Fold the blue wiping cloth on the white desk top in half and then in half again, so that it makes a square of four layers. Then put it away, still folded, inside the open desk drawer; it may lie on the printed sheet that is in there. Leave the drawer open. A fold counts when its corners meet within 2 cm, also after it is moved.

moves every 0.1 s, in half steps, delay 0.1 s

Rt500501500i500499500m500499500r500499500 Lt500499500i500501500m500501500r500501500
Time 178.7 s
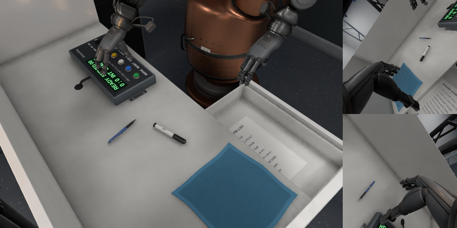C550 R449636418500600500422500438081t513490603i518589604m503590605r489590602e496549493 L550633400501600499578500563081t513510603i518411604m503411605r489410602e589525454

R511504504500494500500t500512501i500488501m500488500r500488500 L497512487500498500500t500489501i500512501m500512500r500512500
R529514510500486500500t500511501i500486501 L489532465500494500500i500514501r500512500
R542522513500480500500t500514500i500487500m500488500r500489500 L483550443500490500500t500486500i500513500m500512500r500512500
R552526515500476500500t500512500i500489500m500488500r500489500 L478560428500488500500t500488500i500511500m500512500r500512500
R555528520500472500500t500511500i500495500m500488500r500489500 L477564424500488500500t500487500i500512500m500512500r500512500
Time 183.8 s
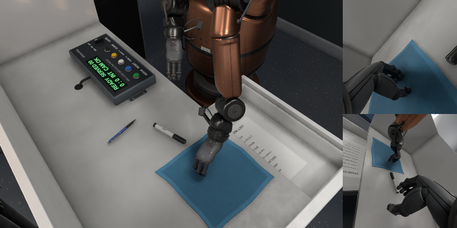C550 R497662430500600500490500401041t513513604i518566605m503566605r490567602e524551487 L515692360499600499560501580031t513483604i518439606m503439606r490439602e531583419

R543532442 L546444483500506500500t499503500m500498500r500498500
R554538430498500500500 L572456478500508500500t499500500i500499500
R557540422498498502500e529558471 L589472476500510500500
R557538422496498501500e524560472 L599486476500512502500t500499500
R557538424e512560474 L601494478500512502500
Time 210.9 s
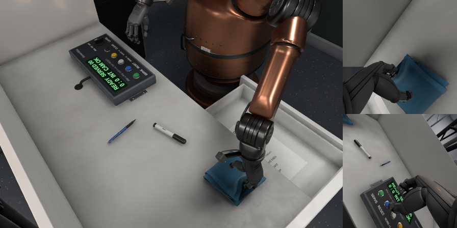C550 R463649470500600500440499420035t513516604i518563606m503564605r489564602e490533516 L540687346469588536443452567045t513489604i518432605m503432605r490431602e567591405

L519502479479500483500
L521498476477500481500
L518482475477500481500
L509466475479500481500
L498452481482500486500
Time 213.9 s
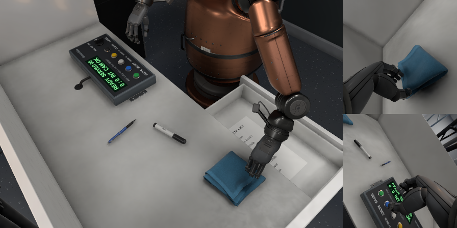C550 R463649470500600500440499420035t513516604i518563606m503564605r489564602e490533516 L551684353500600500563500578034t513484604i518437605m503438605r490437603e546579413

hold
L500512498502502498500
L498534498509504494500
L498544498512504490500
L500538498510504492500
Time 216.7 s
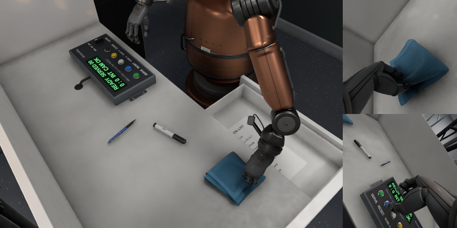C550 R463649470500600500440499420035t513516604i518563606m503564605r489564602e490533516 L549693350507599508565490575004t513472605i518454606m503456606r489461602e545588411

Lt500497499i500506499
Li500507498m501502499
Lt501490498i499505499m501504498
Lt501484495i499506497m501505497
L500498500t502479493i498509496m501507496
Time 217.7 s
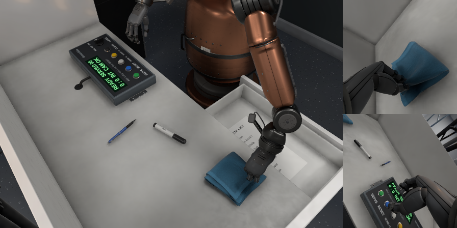C550 R463649470500600500440499420035t513516604i518563606m503564605r489564602e490533516 L549689349507599508565490575001t512472606i518459605m504458606r490462602e546585411

L515508487
L512516490
L507516495
hold
hold
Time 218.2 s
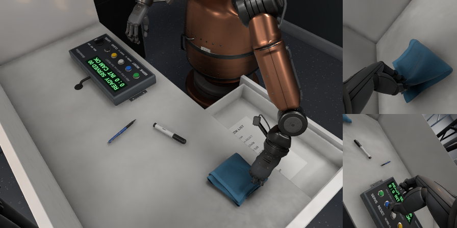C550 R463649470500600500440499420035t513516604i518563606m503564605r489564602e490533516 L552691347507599508565489575001t512472606i518459605m504458606r490462602e548588410

hold
L502498502t502483494i499505498m499504497r499497501
L503498505t501496498i500492501m498492500r499488502
L503498505t501512499i500477502m499481500r499476501
L503494505t501517499i500477501m500479500r500475501
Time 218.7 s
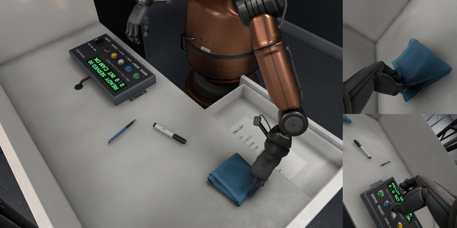C550 R463649470500600500440499420035t513516604i518563606m503564605r489564602e490533516 L553691348507599508565489575009t512473605i518451607m503451606r488451604e548588410

L504478503498496502500t501519499i500483498m501485499r500481499
L502462502497488504500t500510500i500489498m500489499r501491498
L496454497498472502500i500494499r501496498
L492458490498454502500e471458522
L485470485500442500500m500499500
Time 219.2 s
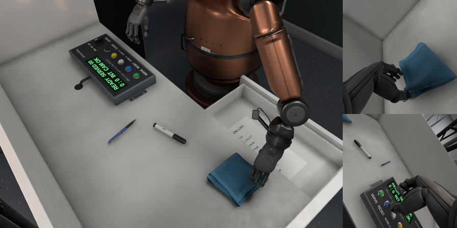C550 R463649470500600500440499420035t513516604i518563606m503564605r489564602e490533516 L552681347503600507548493587046t513490605i518432606m503432605r489432602e545578413

L481482482502438500500
L483488484502444500500
L488492487502452498500
L488492489502456498500
L488492487500460500500
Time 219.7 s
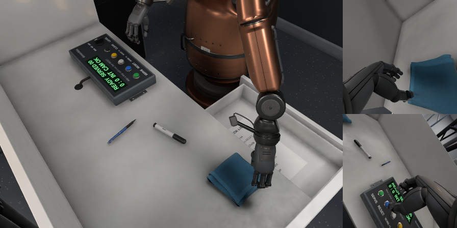C550 R463649470500600500440499420035t513516604i518563606m503564605r489564602e490533516 L548678343500600509500491600046t513490605i518432605m503432605r489432602e540575416

L490494488500462500500
L490492490500462500500
L490492490500460500500
L489490485502452502500
L485488483502444502500
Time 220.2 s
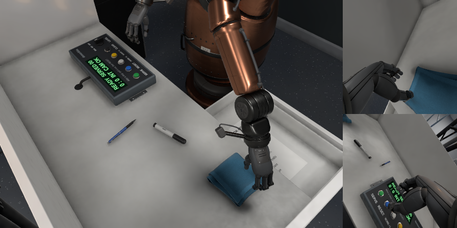C550 R463649470500600500440499420035t513516604i518563606m503564605r489564602e490533516 L545676339496599509463490592046t513490605i518432605m503432605r489432602e524589424

L485488485500448500500
L486490487500460500500
L493496492500476500500
hold
L502500500500498502500
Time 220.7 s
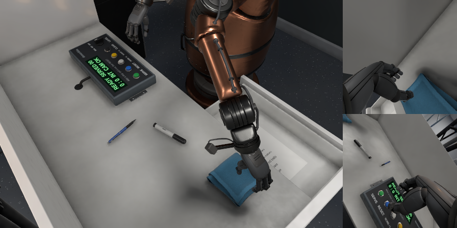C550 R463649470500600500440499420035t513516604i518563606m503564605r489564602e490533516 L542674337494599508437490577046t513490605i518432605m503432605r489432602e521600426

L502498500
L500500500
L497524505496500497500
L495554513493502494500
L492570517491502494500
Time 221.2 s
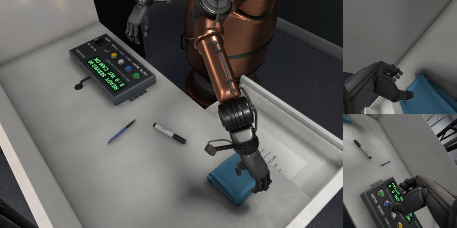C550 R463649470500600500440499420035t513516604i518563606m503564605r489564602e490533516 L541680338495600506437493578046t513490605i518432605m503432605r489432602e519603427

L493570515491502494500
L495560513493502494500
L498544510495500495500
L499522506
L499508504
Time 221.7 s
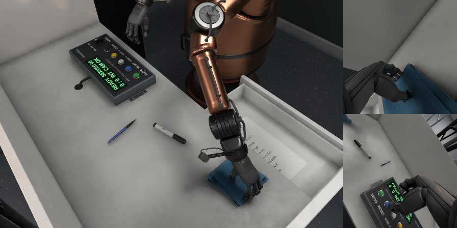C550 R463649470500600500440499420035t513516604i518563606m503564605r489564602e490533516 L540694341500600500438500578045t513489605i518431605m503432605r489432602e518614430

L500504502i500501500
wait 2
L500504502t500497500i500504500m500504500r500504500
Lt500495500i500505500m500505500r500505500
Li500505500m500505500r500505500
Lt500495500i500506500m500505500r500505500
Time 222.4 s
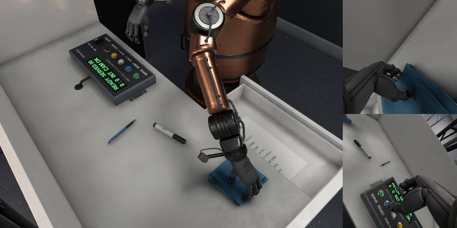C550 R463649470500600500440499420035t513516604i518563606m503564605r489564602e490533516 L540694341500600500438500578040t513488605i517435606m503436605r489435602e518614430

L502506500i500506500m500505500r500505500
Lt500495500i500506500m500505500r500505500
L502504500t500495500i500506500m500505500r500505500
Lt500494500i500506500m500505500r500505500
Lt500493499i500506499m500505500r500505500
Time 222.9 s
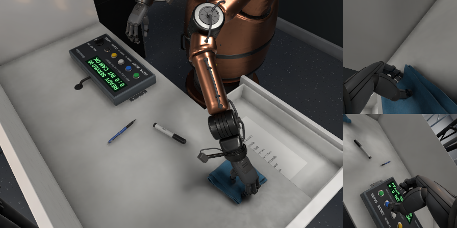C550 R463649470500600499440499420035t513516604i518563606m503564605r489564602e490533516 L540694341500600500438500578030t512486605i517443606m503443605r490442602e518614430

Lt500493499i500507499m500505500r500505500
Lt501492500i500506500m500505500r500505500
L502506500t501498500m500505500r500505500
Li500506500m500505500r500505500
Li500507499m500505499r500505500
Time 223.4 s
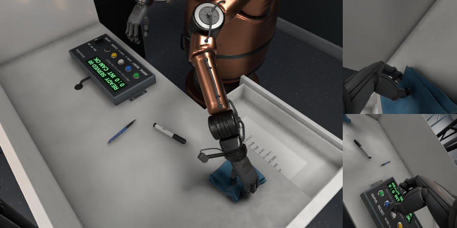C550 R463649470500600499440499420035t513516604i518563606m503564605r489564602e490533516 L540694341500600500438500578022t512484605i517450606m503449606r489449602e518614430

Li500508499m500506499r500506500
Li500507499m500506500r500506500
Li500507499r500506500
Li500504499m500506500r500506499
L499506504i500502499m500507499r500506499
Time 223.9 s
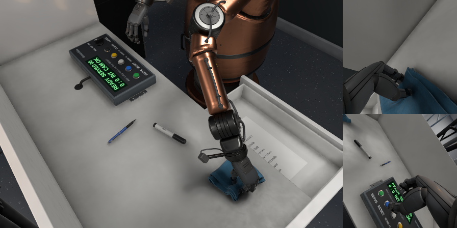C550 R463649470500600499440499420035t513516604i518563606m503564605r489564602e490533516 L540694341500600500438500578018t512486605i518456606m503455606r489457603e518614430

Lt500492499i500503499m500503499
Lt501484498i499507498m501503498
Lt501478496i499511496m501505497
Lt502475494i498513495m501506497
Lt502475494i498513495m501507497
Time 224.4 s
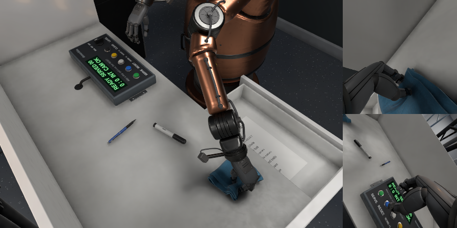C550 R463649470500600499440499420035t513516604i518563606m503564605r489564602e490533516 L540694341500600500438500578013t512484605i518458606m503458606r489460602e518614430

hold
hold
Li500513495m500507497
L500500500
L499486506t502475493
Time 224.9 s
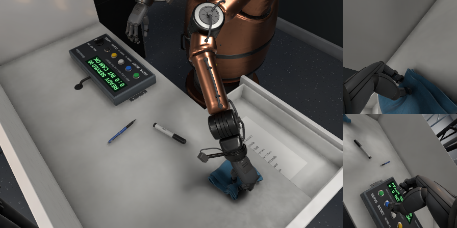C550 R463649470500600500440499420035t513516604i518563606m503564605r489564602e490533516 L540693341500600500438500578011t512483605i519460605m503459606r489460602e518614430

L499472514t502474493m500508497
L497452522500502500500
L499438526t502473493
L509434535500504500500
L523436544502508500500
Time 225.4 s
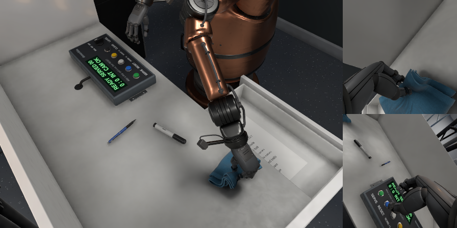C550 R463649470500600500440499420035t513516604i518563606m503564605r489564602e490533516 L540681347499600500439500579010t512483605i519460605m502460606r489461602e512599435

L538442553504512501500e502390511
L546450561505514503500e529374496
L548460561505514503500e556366485
L546472561506514501500
L548484563506514499500
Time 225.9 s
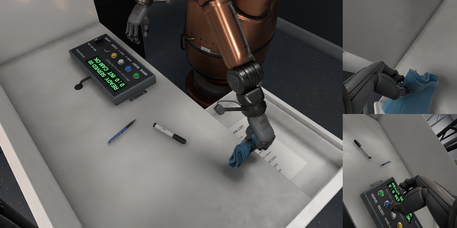C550 R463649470500600500440499420035t513516604i518563606m503564605r489564602e490533516 L552668362497600504449496586010t513483606i519461605m502461606r489461602e524565432

L548498572504514499500e661400454
L547506575500514500500e644438465
L543514579500514502500
L542522580502514502500
L545526579502514500500
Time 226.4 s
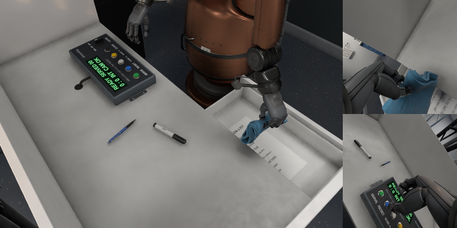C550 R462649470500600500440499420035t513516604i518563606m503564605r489564602e490533516 L567672386498600506462494592010t514483606i519461605m502461606r489461602e558550423

L544524575502512500500
L532518560502510502500
L522514541
L510506521500504500500
hold
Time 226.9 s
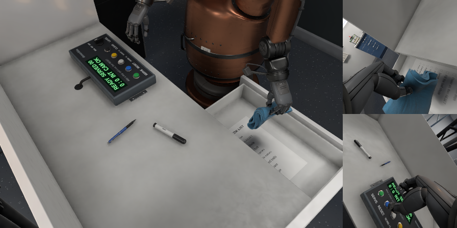C550 R463649470500600500440499420035t513516604i518563606m503564605r489564602e490533516 L573676397498600506468493594010t515483606i519460605m502461606r489461602e567552419

L502500500
hold
hold
hold
hold
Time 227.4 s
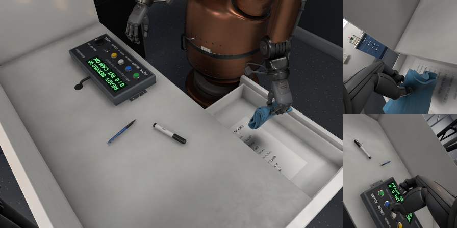C550 R463649470500600500440499420035t513516604i518563606m503564605r489564602e490533516 L573676397498600507468493594010t515483606i519460605m502461606r489461602e567552419

hold
hold
hold
hold
hold
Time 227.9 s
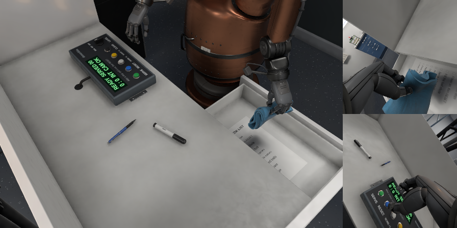C550 R463649470500600500440499420035t513516604i518563606m503564605r489564602e490533516 L573676397498600507468493594010t515483606i519460605m502461606r489461602e567552419

hold
hold
L504526501498500500500
L506558501494500499500
L506578501492500498500
